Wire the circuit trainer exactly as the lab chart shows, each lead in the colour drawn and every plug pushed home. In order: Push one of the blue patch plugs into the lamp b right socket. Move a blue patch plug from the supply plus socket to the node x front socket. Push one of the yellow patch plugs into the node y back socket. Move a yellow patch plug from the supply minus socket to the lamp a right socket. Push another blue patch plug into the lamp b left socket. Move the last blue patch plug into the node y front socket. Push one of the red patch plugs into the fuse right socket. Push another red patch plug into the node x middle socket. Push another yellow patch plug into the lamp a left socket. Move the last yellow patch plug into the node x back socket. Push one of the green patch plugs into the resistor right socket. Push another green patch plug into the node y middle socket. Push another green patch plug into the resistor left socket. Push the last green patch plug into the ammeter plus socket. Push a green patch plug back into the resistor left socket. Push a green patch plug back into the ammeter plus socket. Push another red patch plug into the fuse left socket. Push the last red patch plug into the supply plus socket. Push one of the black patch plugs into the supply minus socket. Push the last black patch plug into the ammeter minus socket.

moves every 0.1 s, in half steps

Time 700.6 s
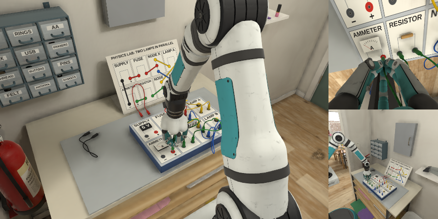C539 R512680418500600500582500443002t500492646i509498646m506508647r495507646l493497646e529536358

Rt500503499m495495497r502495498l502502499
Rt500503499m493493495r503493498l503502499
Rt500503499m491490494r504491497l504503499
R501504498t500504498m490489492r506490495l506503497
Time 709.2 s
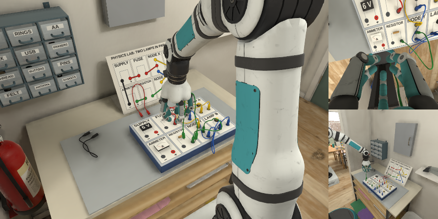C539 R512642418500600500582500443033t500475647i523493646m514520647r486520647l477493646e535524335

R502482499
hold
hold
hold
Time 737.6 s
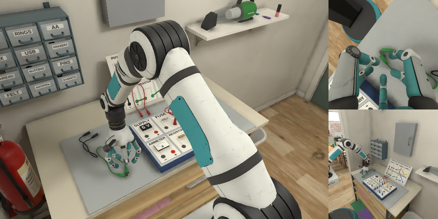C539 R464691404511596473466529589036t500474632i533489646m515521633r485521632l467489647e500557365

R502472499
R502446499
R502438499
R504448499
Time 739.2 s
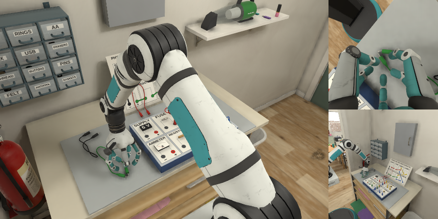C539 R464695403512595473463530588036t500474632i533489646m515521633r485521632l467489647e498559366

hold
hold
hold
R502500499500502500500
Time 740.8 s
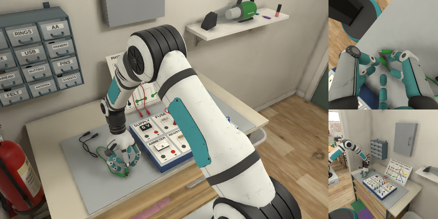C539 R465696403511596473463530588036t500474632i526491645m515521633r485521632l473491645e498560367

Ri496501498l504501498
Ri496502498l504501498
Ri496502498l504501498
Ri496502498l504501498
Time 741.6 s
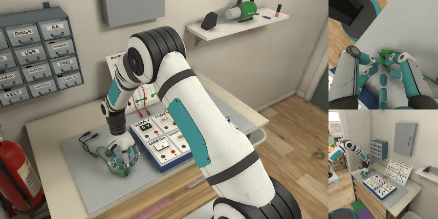C539 R465697403511595473463530588036t500474632i519494642m515521633r485521632l481493642e498561367

R502518499i497501499l502501499
R502514499
R502508499l502501499
R502504499i498501499l502501499
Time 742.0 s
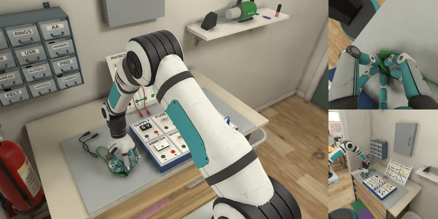C539 R465702403512595473463530588036t500474632i516495641m515521633r485521632l483494641e497563368

Ri498501499
R502500499i498500499l502501500
Ri498500499l502501500
R504500499i498500499
Rl502501499
R502500499i498501499l503501499
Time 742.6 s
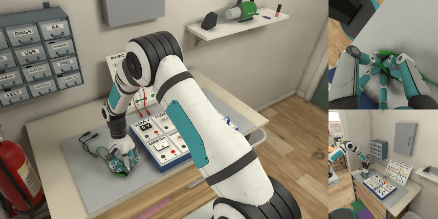C539 R465702403511596473463530588036t500474632i513496639m515521633r485521632l486496640e497564369

R502500499
Rl503501499
Ri498501500l503501498
Ri498500500
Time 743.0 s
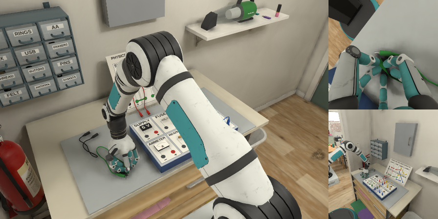C539 R465702403511596473463530588036t500474632i512496639m515521633r485521632l488496640e497564369

hold
Ri497500499
Rl502500499
hold
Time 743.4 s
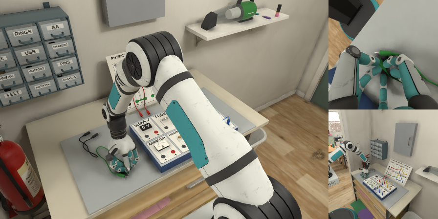C539 R465702403511596473463530588036t500474632i512496640m515521633r485521632l489497639e497564369

Ri498500499
R502500499
R502502499
R502504499
R502504499
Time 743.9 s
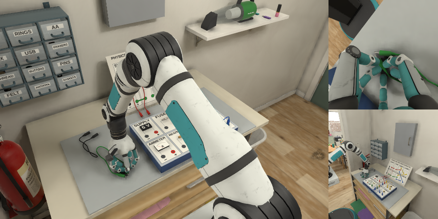C539 R465703403511596473463530588036t500474632i511496639m515521633r485521632l489496639e497564369

R504504499
Ri499501500
hold
hold
Ri490504495l510504496
Ri489504494l511504495
hold
R502504499
Rl510502494
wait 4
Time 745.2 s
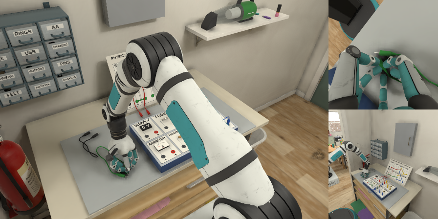C539 R465703403511595473463530588036t500474632i511497639m515521633r485521632l490497639e497564369

R502496499
R502486499
R502470499
R502456499
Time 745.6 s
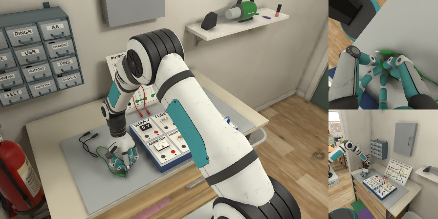C539 R465699403511596473463530588036t500474632i511499640m515521633r485521632l490498640e497562368

R504452499
R504456499
R502472499
hold
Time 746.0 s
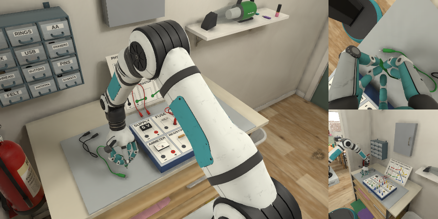C539 R465692403511596473463529588036t500474632i511499640m515521633r485521632l490498640e500557365

hold
hold
Rm495494502r504494502
Rm501501504r499501504
Rm502503504r498502504
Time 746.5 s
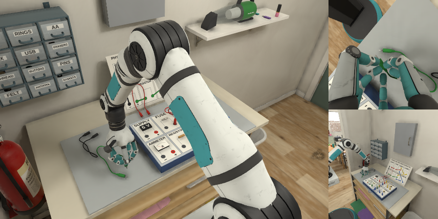C539 R465692403511596473463530588032t500474632i511499640m513518635r487519635l490498640e499557365

Rm505506505r496506505
Rm504505505r497505505
Rm503504504r497504504
Rm503504504r497503504
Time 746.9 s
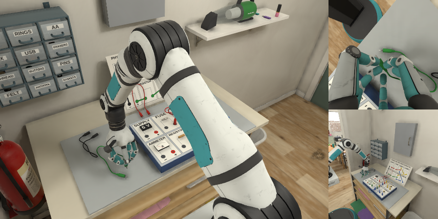C539 R465692403511596473463530588042t500474632i511499640m518525640r482525640l490498640e499557365

hold
hold
hold
Rm503504504r497504504
hold
Rr498504503
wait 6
Rm495494502r504493502
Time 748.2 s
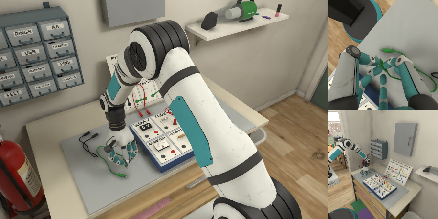C539 R465692403511596473463530588053t500474632i511499640m523531647r478531646l490498640e499557365

hold
Rm495494502r505493502
Rm495493501r505494501
Rm495493501r505494501
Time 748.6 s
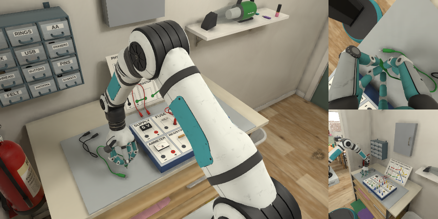C539 R465692403511596473463530588042t500474632i511499640m518525649r482524649l490498640e499557365

Rm495493501r505494501
Rm495493500r505493500
hold
hold
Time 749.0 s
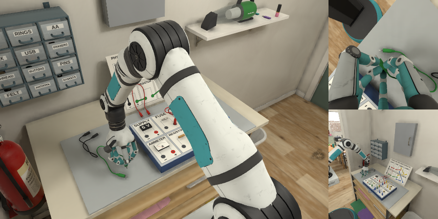C539 R465692403511596473463530588030t500474632i511499640m512517650r488517650l490498640e499557365

Rm494491497r506492498
Rm494491497r506492498
Rm494491497r506491497
Rm495493498
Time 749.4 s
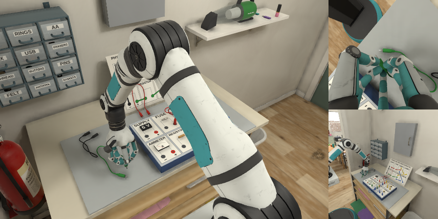C539 R465692403511596473463530588019t500474632i511498640m508511649r492511649l490498640e499557365

Rm493490496r506491496
Rm492489494r508489494
hold
hold
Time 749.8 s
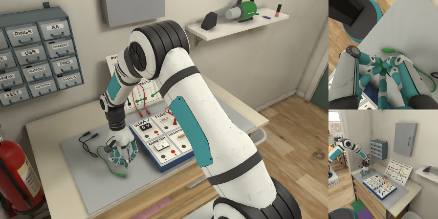C539 R465692403511596473463530588016t500474632i511496640m507508649r493508648l490496640e499557365

Rm497498497r504498497
Rm496500497r505498496
Rm496501497r506498496
Rm493497496r508495494
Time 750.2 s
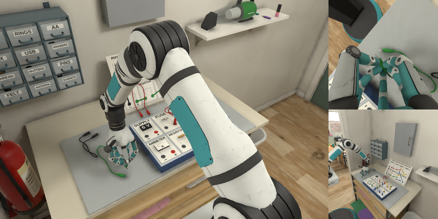C539 R465692403511596473463530588018t500474632i511497640m507510648r493510648l490497640e499557365

Rt500499507i505498499m491493494r510492493l494498500
Rt500509505i507497500m489490492r511489491l493497500
Rt500510505i507497500m490490493r510490493l493497500
Rt500510504i508497500m494494497r505495498l492497500
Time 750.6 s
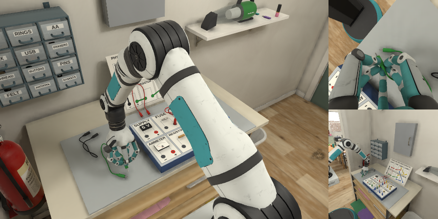C539 R465692403511596473463530588006t500480638i517495640m505504645r496503644l484494639e499557365

Rt500510503i507498502m498500500r501501501l493498502
Rt500510502i504499502m498502500r501503501l496499502
Rt500510502i501500502m498501500r501503501l499500502
Rt500507502
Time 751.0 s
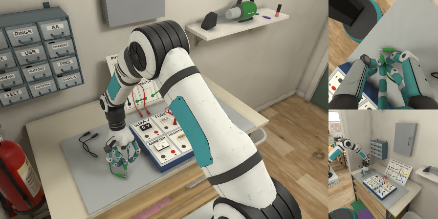C539 R465692403511596473463530588005t500488644i522493641m506509648r495506647l479493641e499557365

Rt500497505m497495497r501501500
Rt500487506m495491494r502500499
Rt500479505m494488493
Rt500485501i499501501m497496497r501500500l501501501
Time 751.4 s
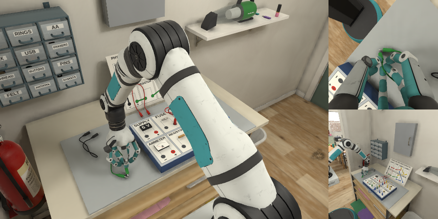C539 R465692403511596473463530588009t500478650i522493642m505504645r494507647l479493642e499557365

Rt500498497i497501502m499501500l503501502
Rt500507496i494502501m500505502r502499499l505502501
Rt500508497i494501501l505501501
Ri497501502l502501502
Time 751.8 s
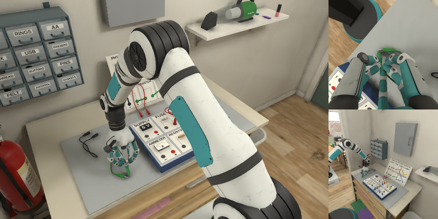C539 R465692403511596473463530588011t500477647i518495644m505503645r493509648l483494643e499557365

Rt500504499i496501501m498502500r501500498l504501501
Rt500512500i492502500r503496497l508503500
Rt500512500
Rt500512499i492503499m499501500l508503499
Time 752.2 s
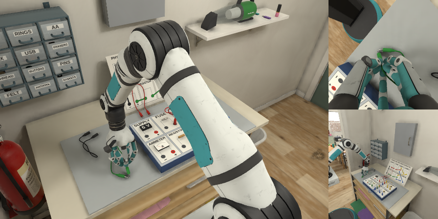C539 R465692403511596473463530588004t500487647i513495646m504505645r493509647l488496645e499557365

Ri492503499l507502499
Ri493503499l506501500
Rl505500500
Ri494502498
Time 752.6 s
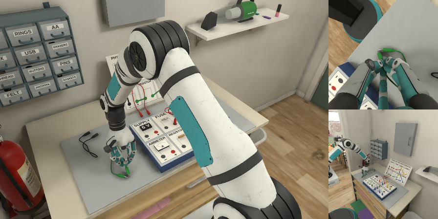C539 R465692403511596473463530588004t500490648i512496648m505507646r493510648l490498647e499557365

hold
hold
R504482499
R504464499
